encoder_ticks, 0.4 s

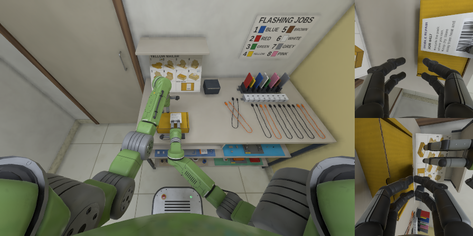R joints -45 -19 22 87 -52 -53 88, 530 12 105, 95 2 -30, 30 1 95, 0, tips 18 -6 146, 18 6 146, -18 6 146, -18 -5 146. L joints -14 15 47 41 32 -111 50, 639 79 129, 23 1 -97, -97 -1 -23, 35, tips 18 26 147, 18 -25 146, -18 -25 146, -18 25 146. Torso joints 800. Base. Head 0 56. Camera 105 0 795, 56 0 -83, 0 -100 0
1541,1830,2293,3035,1451,1441,3048,0,18,-6,146,18,6,146,-18,6,146,-18,-5,146,1893,2219,2585,2520,2416,786,2615,35,18,26,147,18,-25,146,-18,-25,146,-18,25,146,800,0,0,2048,2048,2685

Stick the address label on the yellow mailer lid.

1542,1829,2296,3036,1463,1438,3039,0,18,5,141,18,-10,139,-18,-9,138,-18,13,136,1829,2286,2539,2465,2386,827,2666,35,18,26,147,18,-26,146,-18,-26,147,-18,26,146,800,0,0,2048,2049,2685
